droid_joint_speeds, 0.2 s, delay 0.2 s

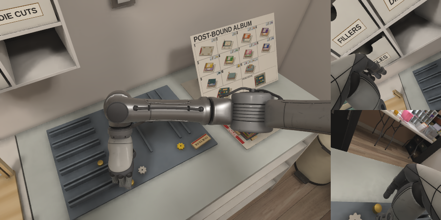R joints 51 12 -48 74 82 -93 -80, 558 47 829, 0 0 -100, -75 66 0, 19, tips 15 26 134, 16 75 135, 7 47 80, -11 43 71. L joints 64 64 -48 118 58 -86 63, 673 252 1166, 0 0 -100, -100 0 0, 104, tips 9 10 133, 25 -112 135, 7 -113 135, -11 -113 131. Torso joints 788. Base. Camera 253 168 1473, 51 -44 -74, -65 -76 0

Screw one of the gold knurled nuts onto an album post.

[-0.01, -0.04, -0.03, -0.13, -0.03, 0.05, -0.10, 0.81, 0.000, 0.000, 0.000, 0.000, 0.000, 0.000, 0.000, 0.000, 0.000, 0.000, 0.000, 0.000, 0.00, 0.00, 0.00, 0.00, 0.00, 0.00, 0.00, 0.00, 0.000, 0.000, 0.000, 0.000, 0.000, 0.000, 0.000, 0.000, 0.000, 0.000, 0.000, 0.000, 0.000, 0.000, 0.000, 0.00]
